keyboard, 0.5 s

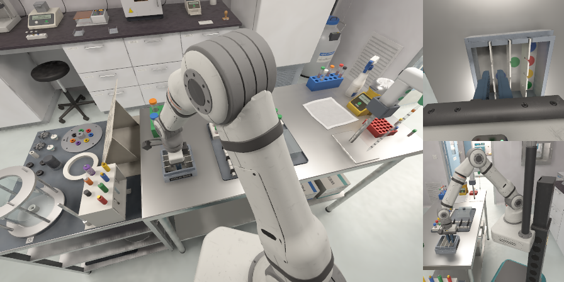R -130 648 405, 0 100 -1, -26 1 97, 13. Base. Head 13 51. Camera 699, 0 78 63, 100 0 0

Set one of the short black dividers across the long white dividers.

> d23 r26 w6
